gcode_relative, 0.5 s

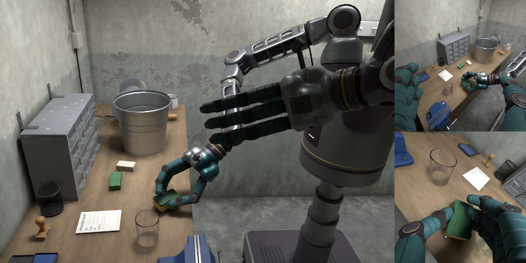R 769 206 59, 73 37 -58, 64 -67 38, 34, tips 0 -33 232, 37 29 234, 0 29 234, -37 34 235. L 575 445 528, 67 -61 -43, -68 -73 -2, 202, tips 0 120 232, 37 -117 234, 0 -117 234, -37 -117 234. Camera 746 1155 841, -7 -88 -47, -100 6 4

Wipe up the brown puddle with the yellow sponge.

T1 G91 G1 X-1.7 Y1.6 Z0.0 A-0.2 B0.0 C0.4 S32.1
T1 M100 (index) 0.0 1.8 -0.1
T2 G91 G1 X-0.3 Y0.3 Z0.0
